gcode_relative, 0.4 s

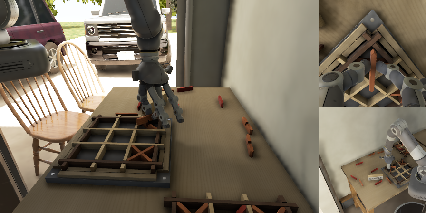R 411 -243 77, -7 -10 -99, 10 -99 9, 6, tips 0 -15 176, 30 106 170, 0 14 178, -30 107 169. Base. Camera 92 -755 396, 51 74 -44, 82 -58 -3

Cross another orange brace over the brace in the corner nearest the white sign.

G91 G1 X-0.6 Y0.0 Z-1.2 A0.0 B0.0 C0.0 S0.0
